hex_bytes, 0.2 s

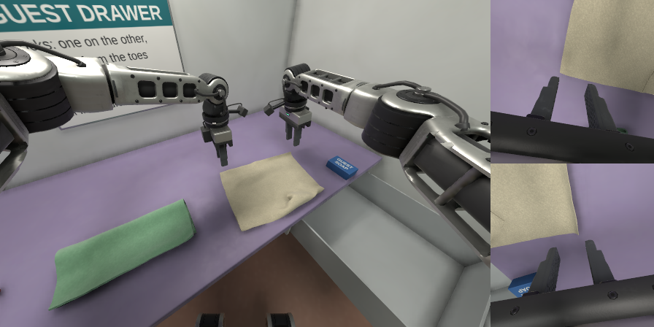R 172 345 499, 14 99 1, -38 5 92, 36. L -74 346 397, 2 100 -4, 38 -5 -92, 36. Base. Head 0 43. Camera 1247, 0 68 73, 100 0 0

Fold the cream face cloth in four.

80480080F8047F3802ACC8047FC81680D7FC80EAC3800800800800800
